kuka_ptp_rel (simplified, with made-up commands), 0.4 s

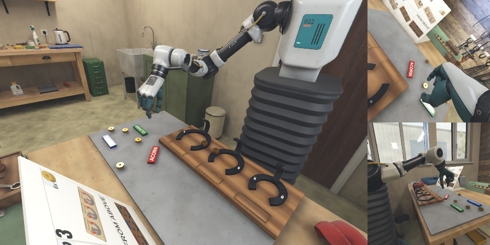R joints 9 42 106 43 -73 2, 480 -403 136, 0 0 -100, 99 15 0, 23, tips 15 20 124, 16 72 125, 7 44 74, -10 41 66, -21 39 60. Torso joints 442. Base. Camera 909 40 447, -71 -49 -50, -59 80 5

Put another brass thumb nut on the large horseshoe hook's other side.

PTP_REL {A1 0.09, A2 -0.38, A3 0.40, A4 -0.53, A5 -0.47, A6 0.16}
GRIP(22.8)
SET_base({forward 1.9, left -47.7, turn_left 2.53})
